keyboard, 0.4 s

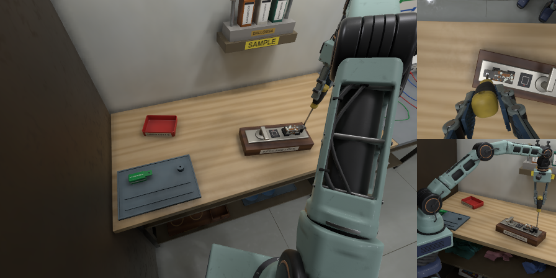R 404 464 595, 4 100 -3, -83 1 -56, 31. Base. Head 12 51. Camera 736, 0 78 63, 100 0 0

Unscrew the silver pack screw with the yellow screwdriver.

> d1 f6 s1 x31
